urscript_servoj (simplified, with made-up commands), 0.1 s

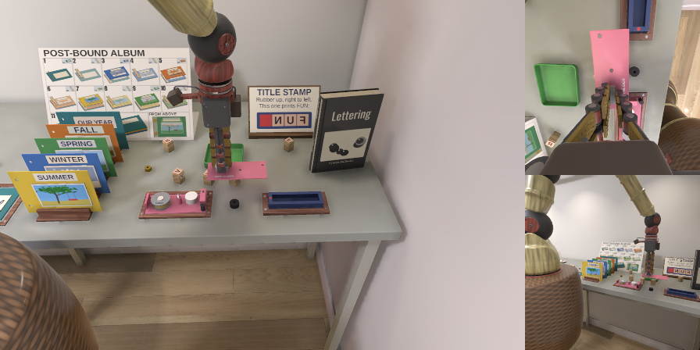R joints 27 14 34 93 1 39 39, 518 -244 89, 0 1 -100, -92 -39 -1, 9. Torso joints 263. Base. Camera -5 -513 567, 71 23 -66, 32 -95 2
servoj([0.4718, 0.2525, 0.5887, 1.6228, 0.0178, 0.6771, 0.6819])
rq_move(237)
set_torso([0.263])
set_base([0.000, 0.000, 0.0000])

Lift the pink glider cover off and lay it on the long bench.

servoj([0.5054, 0.3550, 0.5493, 1.5008, 0.0114, 0.7253, 0.6497])
rq_move(255)
